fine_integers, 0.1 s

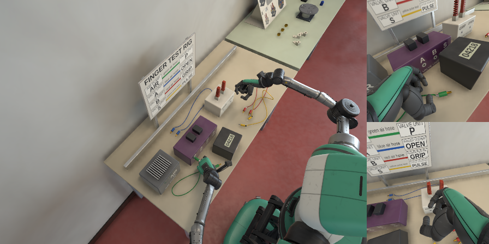R 553 -378 236, 16 62 -77, 90 -41 -15, 11, tips 17 29 106, 17 66 108, 6 43 74, -10 40 66, -22 39 59. L 484 -32 61, -14 -37 -92, -94 33 1, 12, tips 17 -28 106, 17 -66 108, 6 -43 74, -10 -40 66, -22 -39 60. Base. Camera 305 372 1185, 35 -40 -85, -80 -60 -5
55279,-37814,23635,-22005,-13256,-6629,1105,1739,2875,10639,1741,6614,10789,641,4346,7431,-980,4020,6614,-2157,3915,5929,48417,-3205,6084,16185,-22713,3196,1165,1728,-2807,10627,1731,-6607,10794,624,-4338,7407,-983,-3986,6630,-2154,-3913,5974,0,0,0

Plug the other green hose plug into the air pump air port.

55265,-37804,23589,-22008,-13256,-6624,1114,1742,2786,10641,1728,6664,10815,638,4347,7443,-989,4025,6647,-2145,3913,5847,48370,-3236,6358,14724,-23577,3159,1196,1686,-2870,10625,1783,-6616,10758,621,-4342,7411,-985,-3977,6627,-2138,-3915,5982,-2,1,1
